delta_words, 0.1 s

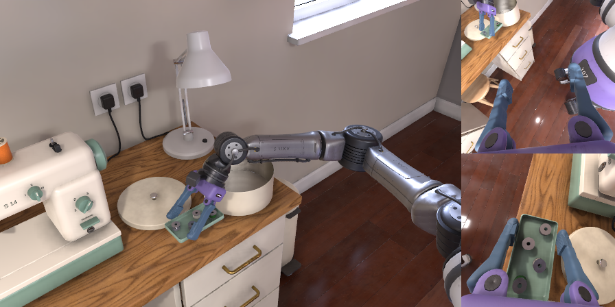R -118 732 724, -53 72 -44, -64 0 77, 69. L 55 540 275, 22 63 75, 98 -14 -16, 100. Camera 1566, -1 59 81, 100 1 0

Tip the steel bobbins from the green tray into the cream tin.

R right 13 up 36 away 22 tipaway 0 close 8 L right 0
